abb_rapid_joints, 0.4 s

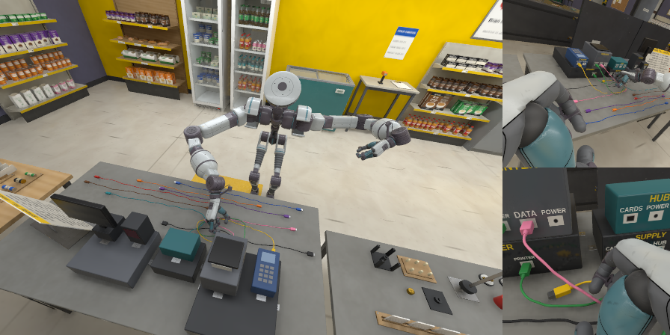R joints 114 47 -85 90 51 -44 90, 949 -168 37, 21 53 -82, 93 -36 0, 27, tips 24 25 133, 25 91 135, 9 55 93. L joints 123 111 -69 107 148 -78 3, 441 521 345, -20 -74 -65, -97 26 1, 10, tips 24 -36 133, 26 -80 135, 9 -55 93. Torso joints 291. Base. Camera 1491 18 1013, -74 -9 -67, -20 98 9
T_ROB_R: MoveAbsJ [113.5,46.7,-85.4,90.1,51.5,-44.5,90.4], vmax, fine, tool0;
T_ROB_R: g_MoveTo 27.3;
T_ROB_R: Set_thumb [24.2,25.2,133.4];
T_ROB_R: Set_index [24.9,91.0,135.3];
T_ROB_R: Set_middle [8.7,54.7,92.7];
T_ROB_L: MoveAbsJ [123.2,110.6,-68.9,106.7,147.7,-78.1,2.8], vmax, fine, tool0;
T_ROB_L: g_MoveTo 10.3;
T_ROB_L: Set_thumb [23.9,-36.3,133.0];
T_ROB_L: Set_index [26.0,-79.6,135.2];
T_ROB_L: Set_middle [8.7,-54.5,92.6];
Set_torso [290.8];
Set_base [0.0,0.0,0.0];

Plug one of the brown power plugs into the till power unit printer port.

T_ROB_R: MoveAbsJ [112.6,49.2,-86.1,98.3,47.4,-46.2,95.8], vmax, fine, tool0;
T_ROB_R: g_MoveTo 27.4;
T_ROB_R: Set_thumb [24.2,24.8,134.1];
T_ROB_R: Set_middle [8.7,54.7,92.8];
T_ROB_L: g_MoveTo 10.2;
T_ROB_L: Set_thumb [23.9,-36.5,133.0];
T_ROB_L: Set_index [25.9,-79.5,135.2];
T_ROB_L: Set_middle [8.7,-54.6,91.9];
Set_base [0.0,-0.2,0.0];
